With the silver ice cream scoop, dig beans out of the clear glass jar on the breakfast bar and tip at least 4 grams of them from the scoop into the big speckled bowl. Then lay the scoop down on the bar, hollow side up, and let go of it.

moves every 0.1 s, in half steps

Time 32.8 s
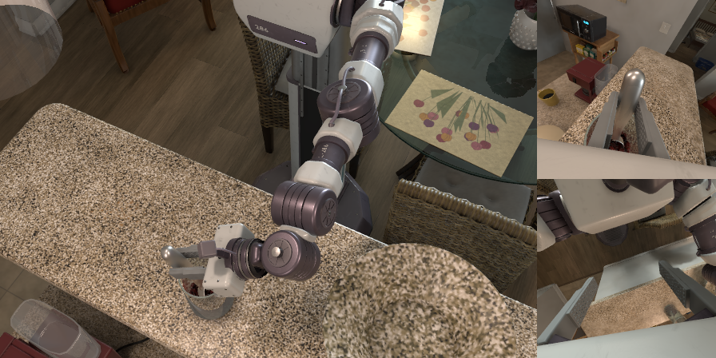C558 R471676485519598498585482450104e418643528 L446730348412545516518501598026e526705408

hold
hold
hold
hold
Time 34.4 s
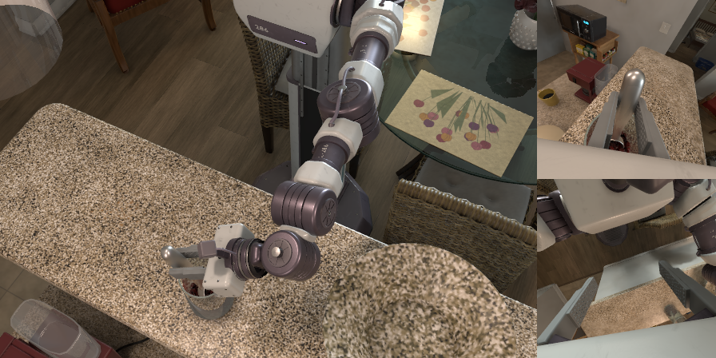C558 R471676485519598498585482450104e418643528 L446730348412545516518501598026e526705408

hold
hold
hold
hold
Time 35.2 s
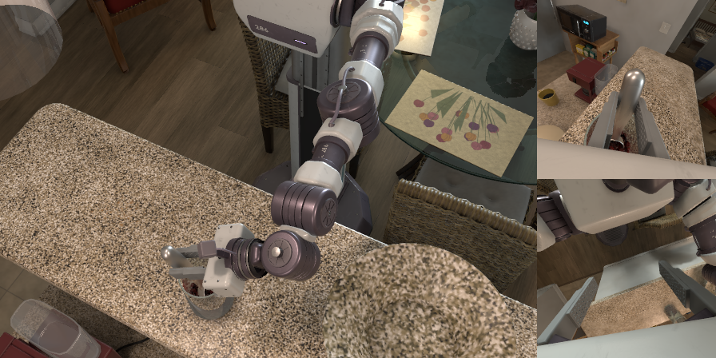C558 R471676485519598498585482450104e418643528 L446730348412545516518501598026e526705408

hold
hold
hold
hold
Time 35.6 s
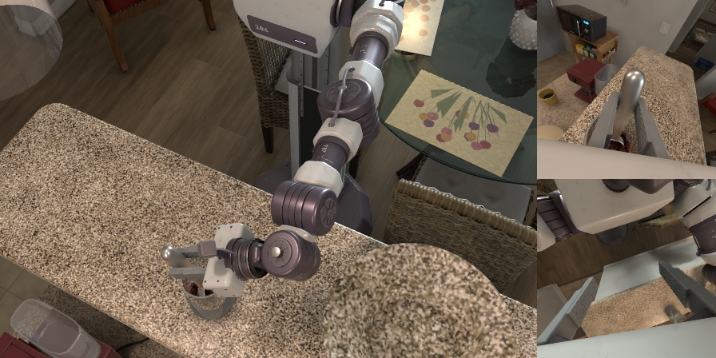C558 R471676485519598498585482450104e418643528 L446730348412545516518501598026e526705408

hold
hold
hold
hold
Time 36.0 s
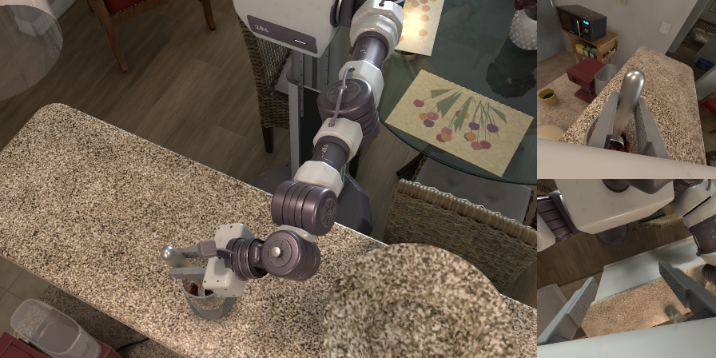C558 R471676485519598498585482450104e418643528 L446730348412545516518501598026e526705408

hold
hold
hold
hold
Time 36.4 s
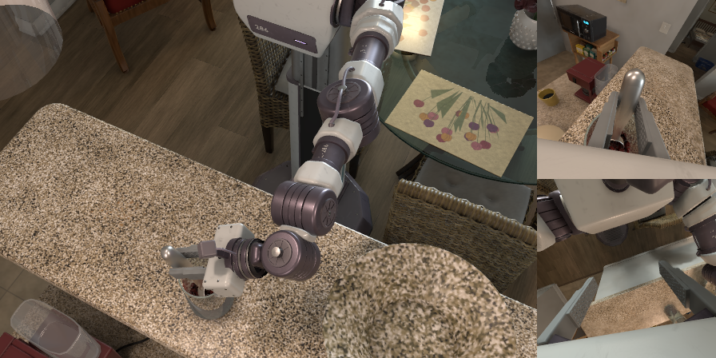C558 R471676485519598498585482450104e418643528 L446730348412545516518501598026e526705408

hold
hold
hold
hold
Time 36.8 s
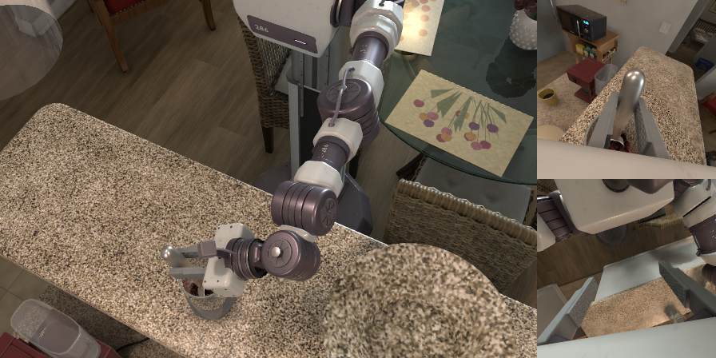C558 R471676485519598498585482450104e418643528 L446730348412545516518501598026e526705408

hold
hold
hold
hold
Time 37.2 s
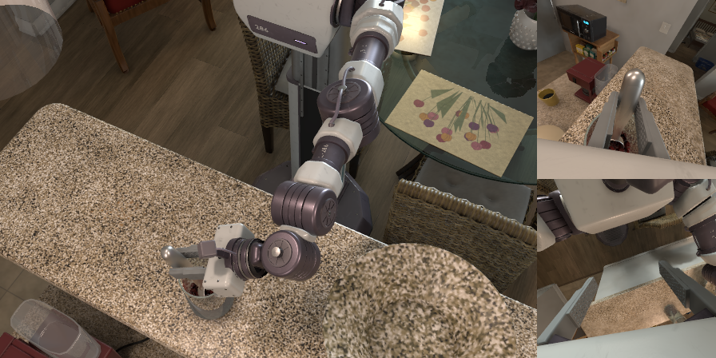C558 R471676485519598498585482450104e418643528 L446730348412545516518501598026e526705408

hold
hold
hold
hold
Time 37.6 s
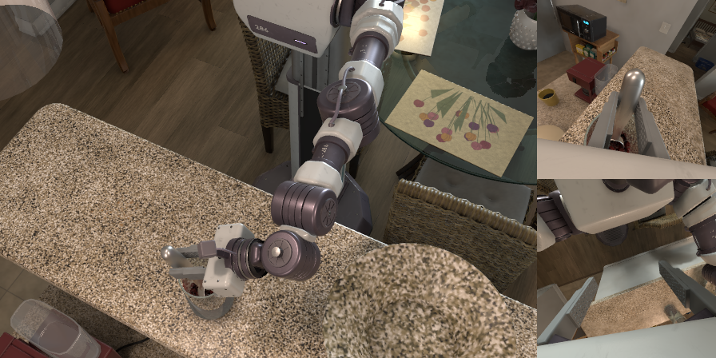C558 R471676485519598498585482450104e418643528 L446730348412545516518501598026e526705408

hold
hold
hold
hold
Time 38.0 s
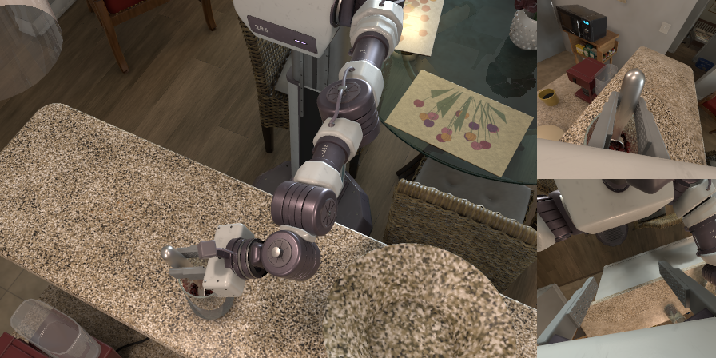C558 R471676485519598498585482450104e418643528 L446730348412545516518501598026e526705408

hold
hold
L502500508498500496500
L504500508498500494500
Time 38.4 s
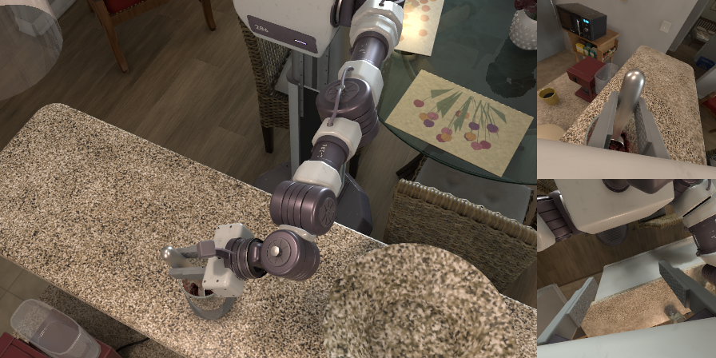C558 R471676485519598498585482450104e418643528 L446730348413546516518501598026e526704408

L504498508498500492500
L504498508498500492500
L504498508498498492500
L506498508498498492500
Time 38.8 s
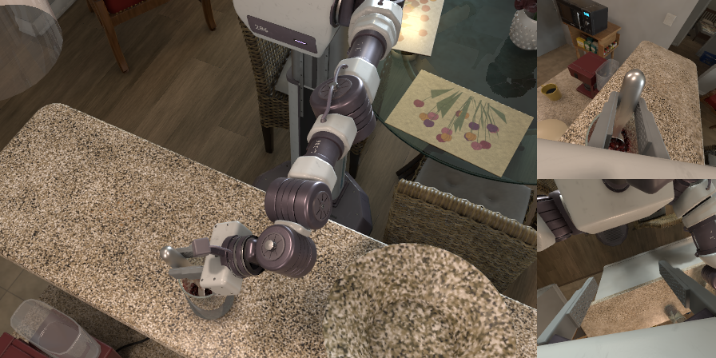C558 R470676485520598498585482450104e418643528 L446730347415551515517501598026e523703409

L506498508498500490500
L504498508498500490500
L502498508498498490500
L504496508496498492500e500492502
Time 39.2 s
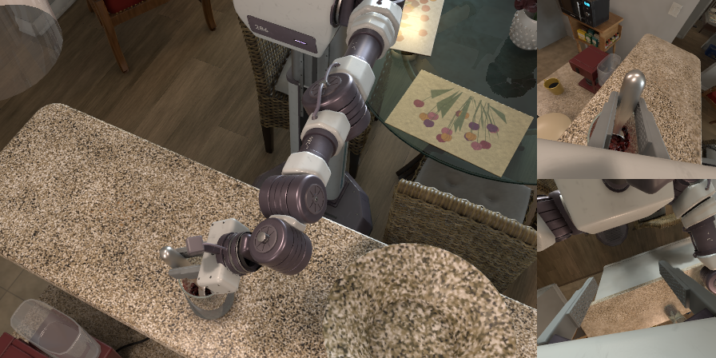C558 R470676485519598498585482450104e418643528 L446730347419557513517501599026e520703410

L502496510496498490500e502488502
L504496508496496490500e494490504
L500494510496494490500
L496492510494494488500
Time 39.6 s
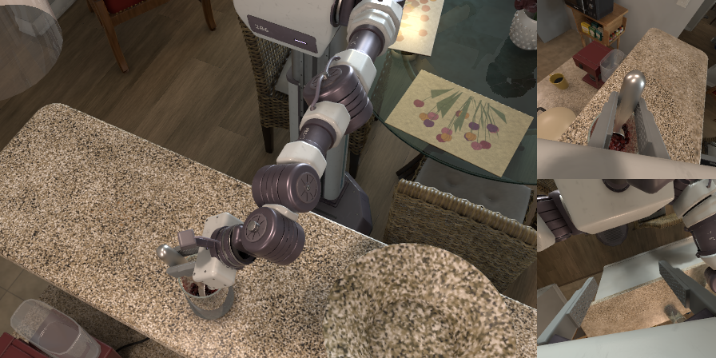C558 R471676485519598498585482450104e418643528 L446729347423563509514502599026e521699411

L492490512494492486500
L492486510492490486500
L492482508492488486500
L494476508490488486500
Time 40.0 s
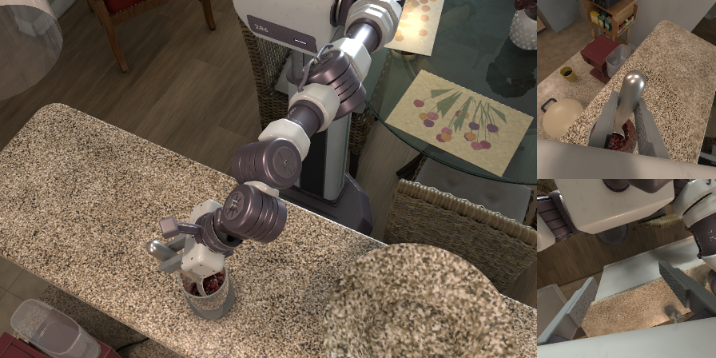C558 R470676485519598498585482450104e418643528 L443726347430571500507506600026e518693414

L494470508490488488500
L492464508490490492500
L490460508490492494500
L486454508492492496500
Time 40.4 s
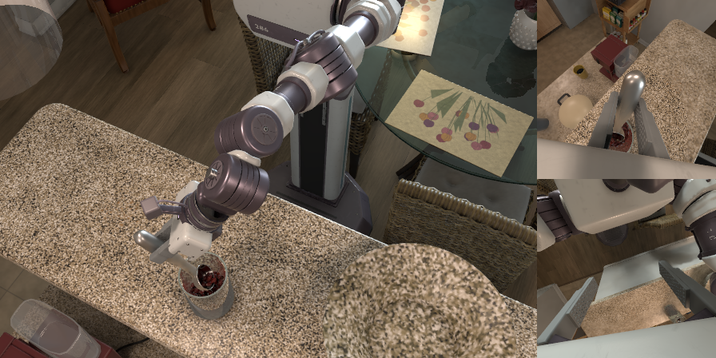C558 R471676485519598498585482450104e418643528 L441718348435575490500514599026e514687418

L484450508492494496500
L484458510492496498500e480500512
L490468510494498500500e492498506
L498482508e496504500
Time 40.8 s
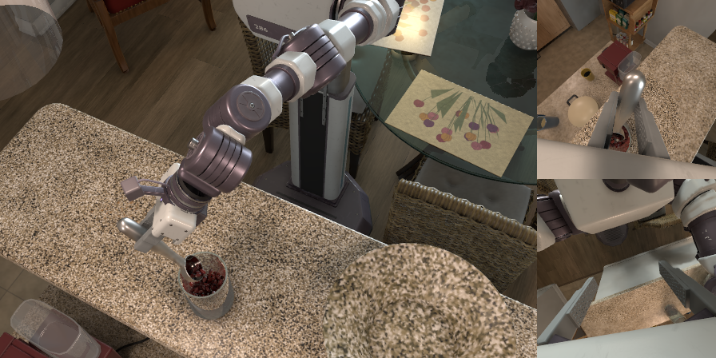C558 R470676485520598498585482450104e418643528 L437710348437576485498518598026e509685421

L504494506e498508498
Le500510498
hold
hold
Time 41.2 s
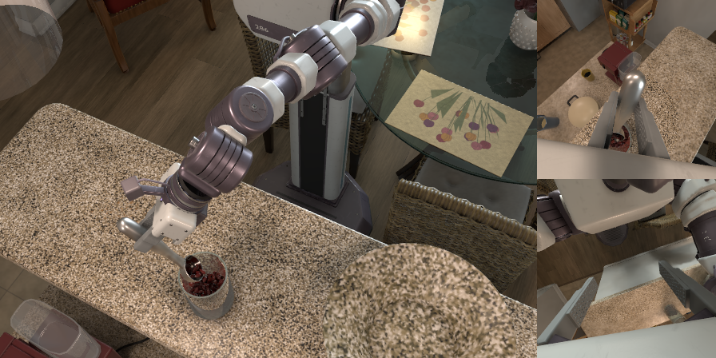C558 R471676485519598498585482450104e418643528 L437710348436576485498518598026e509686421

hold
hold
hold
L506500506
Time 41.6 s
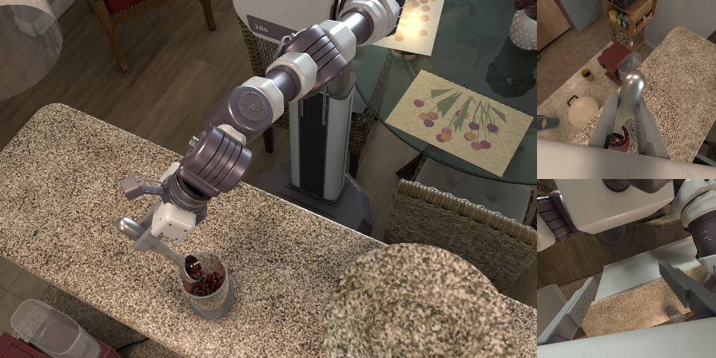C558 R470676485520598498585482450104e418643528 L437709348436576485498518598026e509686421

hold
hold
hold
hold
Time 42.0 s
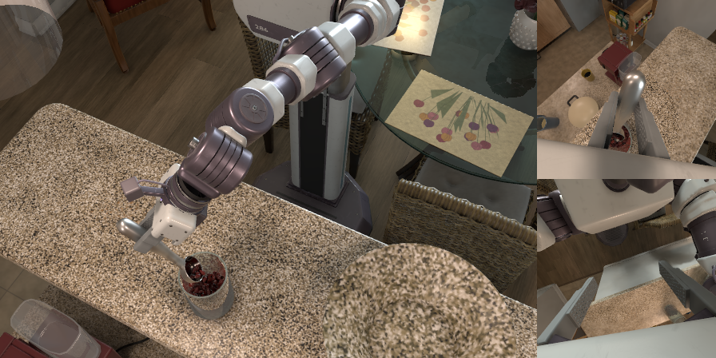C558 R470676485520598498585482450104e418643528 L437710348436576485498518598026e509686421

L512500516500498496500
L520502524498498492500
L529500533498498486500
L537502539498498482500e514460518
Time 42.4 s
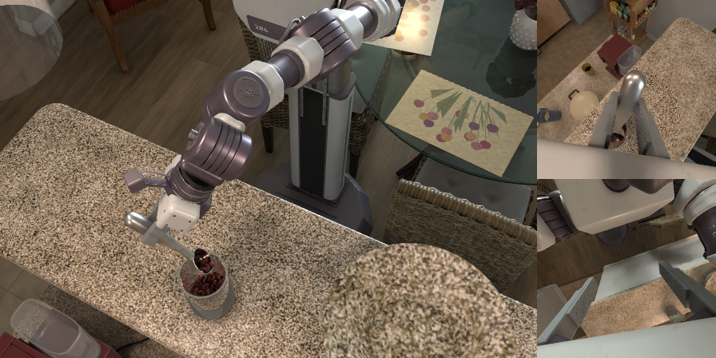C558 R470676485520598498585482450104e418643528 L441710352442580483498519598026e513678423

L543506541498498480500
L545508539498498478500
L549508537498498478500
L553510535498500478500
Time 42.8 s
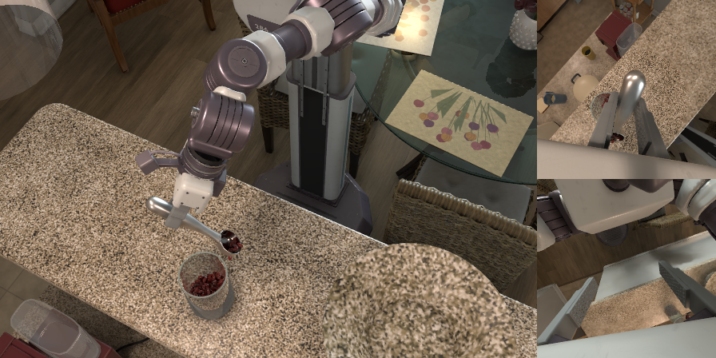C558 R470676485520598498585482450104e418643528 L451712359456588481500521598026e519668428

L561512531498500478500e514476514
L568512527500500480500e512486508
L576514517500502482500e518492500
L586518507500504484500e526498492
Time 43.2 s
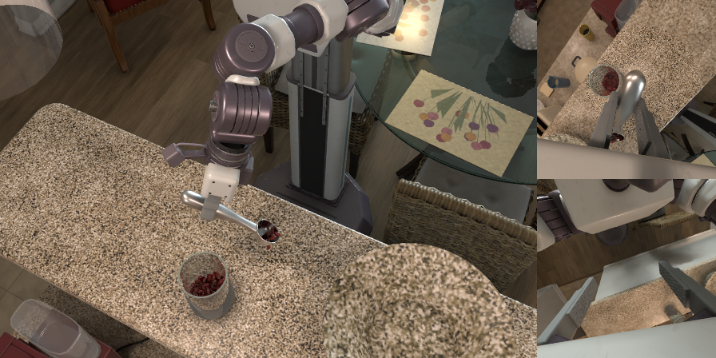C558 R470676485520598498585482450104e418643528 L465715363468593481504521598026e525663431

L590522498500506486500e534504485
L594526490500508488500e542510479
L596526480500508494500e552514475
L599524472e556520473
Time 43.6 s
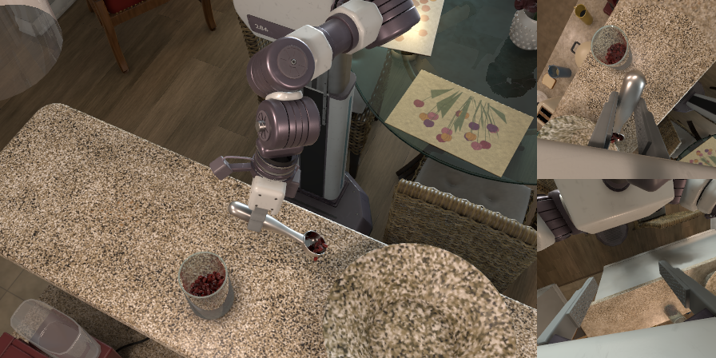C558 R470676485520598498585482450104e418643528 L486721359473595482511521597026e537663427

L601524466500504502500e558524473
L597522464502504506500
L591516464502502516500
L587508465502502526500e582540473
